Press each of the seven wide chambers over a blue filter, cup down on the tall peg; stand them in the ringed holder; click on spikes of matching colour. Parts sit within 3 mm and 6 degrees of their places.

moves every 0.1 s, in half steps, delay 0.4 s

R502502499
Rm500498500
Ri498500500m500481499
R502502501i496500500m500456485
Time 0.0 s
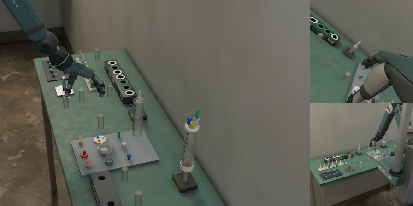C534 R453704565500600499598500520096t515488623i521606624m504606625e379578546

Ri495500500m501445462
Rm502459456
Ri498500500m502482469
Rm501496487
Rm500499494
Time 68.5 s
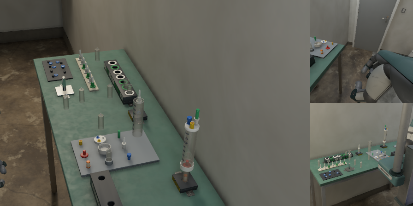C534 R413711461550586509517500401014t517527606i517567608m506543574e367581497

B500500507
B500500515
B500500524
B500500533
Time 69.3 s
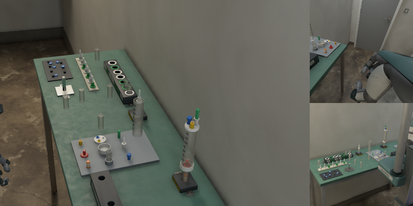C534 R416711465549587511521500402014t517527606i517567608m506543574e368581499

R504500505 B500500566
B500500571
B500500576
R503502503 B500500580
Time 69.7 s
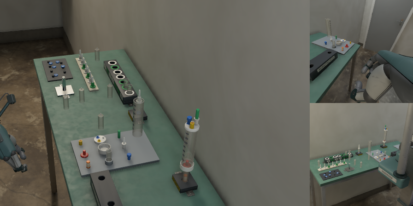C534 R424711480547587518535500406014t517527606i517567608m506543574e373581506

B500500583
B500500585
B500500586
B500500588
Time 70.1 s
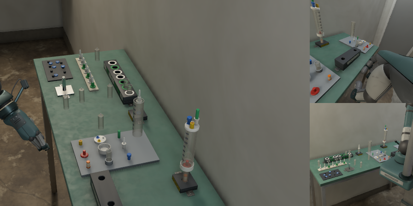C534 R432711501543587526552500414014t517527606i517567608m506543574e377581518

B500500587
B500500586
B500500584
B500500581
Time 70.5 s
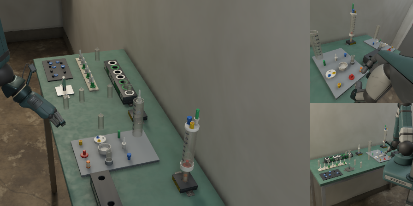C534 R436711534534587537573500432014t517527606i517567608m506543574e379581534

B500500578
B500500574
B500500568
B500500563
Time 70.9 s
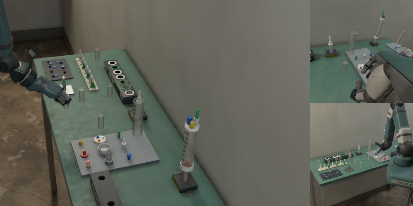C534 R433711561525587543586500449014t517527606i517567608m506543574e377581549

R502502501 B500500557
B500500550
B500500542
B500500535
